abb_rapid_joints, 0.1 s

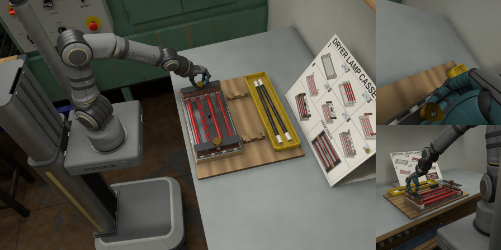R joints 30 1 49 127 12 16 -17, 435 155 100, -1 0 -100, 91 42 -1, 21, tips 13 24 104, 21 57 105, 5 58 106. Torso joints 523. Base. Camera 438 -778 1009, -6 63 -78, 99 -8 -13
MoveAbsJ [30.4,1.0,49.3,127.5,12.4,15.9,-16.9], vmax, fine, tool0;
g_MoveTo 21.3;
Set_thumb [13.1,23.6,104.4];
Set_index [20.6,56.7,105.5];
Set_middle [5.1,58.3,105.8];
Set_torso [522.5];
Set_base [0.0,0.0,0.0];

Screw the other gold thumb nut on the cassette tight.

MoveAbsJ [25.3,0.3,50.0,127.8,-30.7,19.1,42.5], vmax, fine, tool0;
g_MoveTo 6.4;
Set_thumb [13.7,37.1,100.5];
Set_index [18.9,48.4,103.3];
Set_middle [4.8,48.7,102.8];
